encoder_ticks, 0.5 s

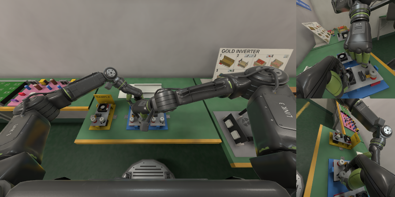R joints 91 27 -101 127 54 -57 54, 344 38 54, 1 0 -100, 53 85 0, 5, tips 16 32 124, 16 59 125, 7 45 63, -10 43 56, -22 42 51. L joints 69 36 -75 85 120 -71 -41, 421 58 41, -40 -14 -90, -6 99 -13, 0, tips 17 -38 106, 19 -56 108, 6 -44 74, -10 -40 66, -21 -39 60. Torso joints 342. Base. Head 0 50. Camera 99 0 502, 64 0 -77, 0 -100 0
3081,2356,902,3497,2663,1405,2663,5,16,32,124,16,59,125,7,45,63,-10,43,56,-22,42,51,2830,2457,1193,3018,3409,1235,1586,0,17,-38,106,19,-56,108,6,-44,74,-10,-40,66,-21,-39,60,342,0,0,2048,2047,2617

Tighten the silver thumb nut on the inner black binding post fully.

3081,2357,903,3498,2672,1414,2655,0,20,39,122,18,53,123,7,45,63,-11,42,56,-22,42,51,2825,2458,1191,3017,3407,1238,1581,0,15,-35,108,19,-56,108,6,-44,74,-10,-40,66,-21,-39,60,341,0,0,2048,2047,2617
